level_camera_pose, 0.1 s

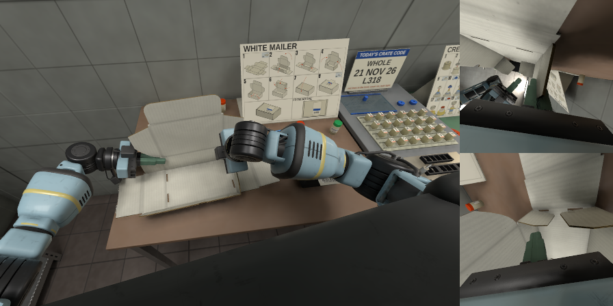R -18 471 358, -27 84 47, 19 52 -83, 0. L -223 504 368, 92 33 22, -23 1 97, 3. Base. Head -15 52. Camera 1367, 0 79 62, 100 0 0
R496618339473584547519552417000 L444626342592533522477501597003 B500500500 E500500

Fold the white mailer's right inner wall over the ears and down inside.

R505616335476582551520556420000 L444626342592533522476500597000
